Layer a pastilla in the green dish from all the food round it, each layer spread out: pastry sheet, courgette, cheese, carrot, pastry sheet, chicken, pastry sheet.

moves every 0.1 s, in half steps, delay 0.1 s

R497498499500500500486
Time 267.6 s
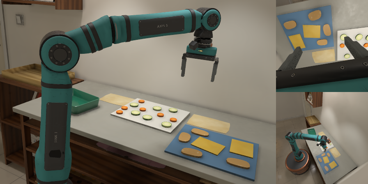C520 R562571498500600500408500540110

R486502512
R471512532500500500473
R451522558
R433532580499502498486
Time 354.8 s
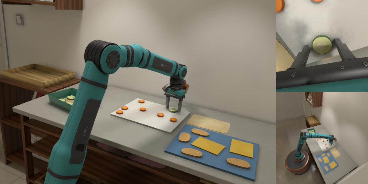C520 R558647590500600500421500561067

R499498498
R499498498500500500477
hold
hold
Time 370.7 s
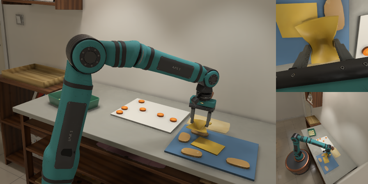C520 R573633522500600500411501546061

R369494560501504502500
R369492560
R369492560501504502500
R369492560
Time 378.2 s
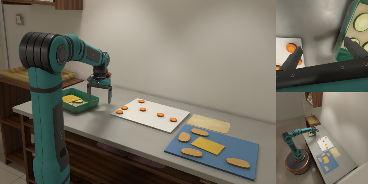C520 R454634575499600501402499521107

R623500428499470498500
R625500427499470498500
R625500429499470498500
R625498429501472497500
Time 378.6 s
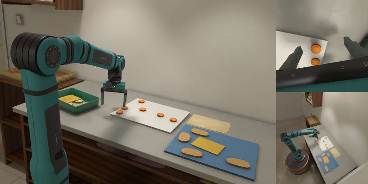C520 R475635563499600501400499504107

R624498430501472497500
R623498428499472498500
R623500428499470498500
R625500429499470498500
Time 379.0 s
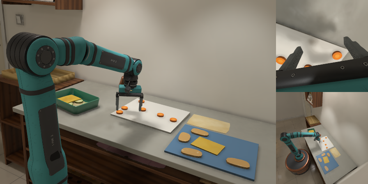C520 R498635549499600501401499485107

R625498429498470496500
R625498429498472496500
R623498428499472498500
R623500428499472498500
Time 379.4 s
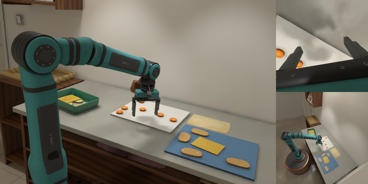C520 R517635539499600501405499470107

R625500429499470498500
R625498429499470498500
R625498429499470498500
R623498428498472496500
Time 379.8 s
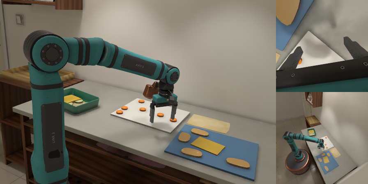C520 R540635525499600501412500452107

R624498430498472496500
R624498430499472498500
R625498429499472498500
R625500429499472498500
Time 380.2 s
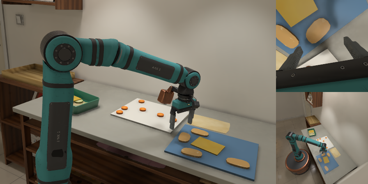C520 R558635514499600501420500440107

R619498430499470498500
R608498438497470499500
R589498449497472499500
R557498467499480498500
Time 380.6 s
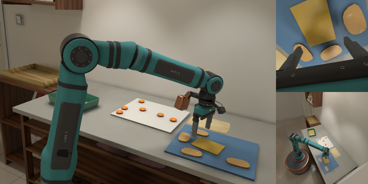C520 R579635503499600502432500427107

hold
hold
R500496500499500498500
hold
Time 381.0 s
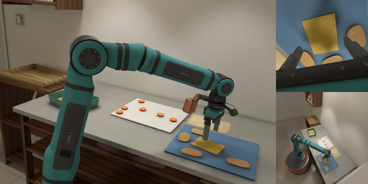C520 R586635498499600501439500421107

hold
R497530499499502498503
R495560498496502497500
R495572498
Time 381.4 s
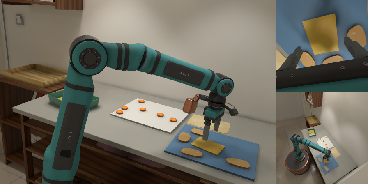C520 R586637498500600501438500422110

R496560500
R497538499
R497524499500500500494
R499512498
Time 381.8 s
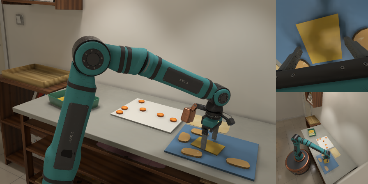C520 R586647499500600499438500422108

R497508499500500500496
R497504499
R497502499
hold
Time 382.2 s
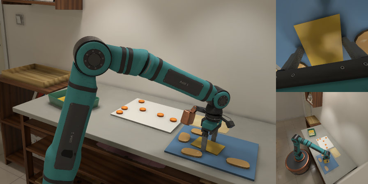C520 R586649499500600499438500422100

R497500499500500500486
hold
hold
hold
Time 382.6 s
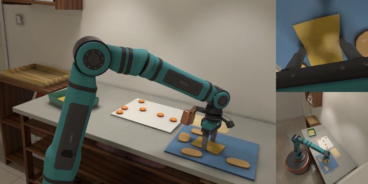C520 R586649499500600499438500422086

R497498499500500500494
R497492499
R497486499500500500495
R497480499
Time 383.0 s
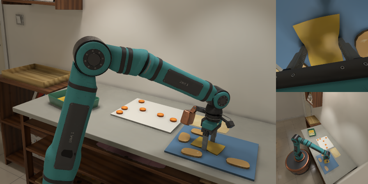C520 R586649499500600500438500422076

R497478499500500500490
R499476498
R499474498500500500495
R497470499
